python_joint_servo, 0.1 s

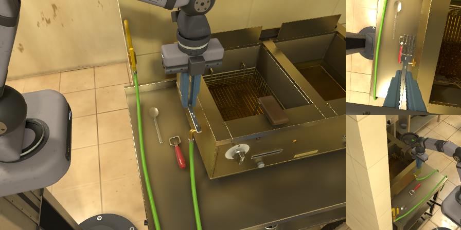R joints -2 20 94 0 68 92, 478 14 290, -2 0 -100, 100 0 -2, 11. Torso joints 930. Camera 337 -435 774, 14 64 -75, 97 -23 -2
arm.servo_j([-0.033, 0.343, 1.642, 0.003, 1.178, 1.606])
arm.gripper.move(0.011)
torso.move(0.930)

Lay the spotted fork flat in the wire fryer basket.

arm.servo_j([-0.073, 0.479, 1.377, 0.008, 1.310, 1.645])
arm.gripper.move(0.000)
